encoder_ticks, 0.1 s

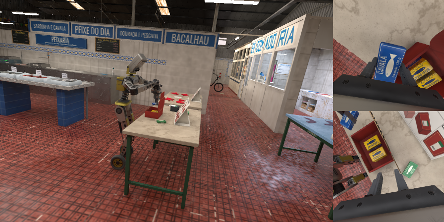R joints 71 59 -57 112 96 -92 -18, 420 -207 269, 7 32 -95, 94 -35 -5, 33. L joints 68 45 -82 116 73 -89 96, 374 154 119, 0 0 -100, 44 -90 0, 59. Torso joints 445. Base. Camera 711 -2341 711, -7 96 -26, 99 10 10
2856,2716,1400,3317,3136,1002,1841,33,2819,2561,1111,3370,2873,1033,3140,59,445,0,0,2048

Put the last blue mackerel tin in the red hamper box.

2845,2687,1406,3206,3147,999,1598,33,2840,2443,1105,3313,2877,1009,3066,49,445,0,0,2048
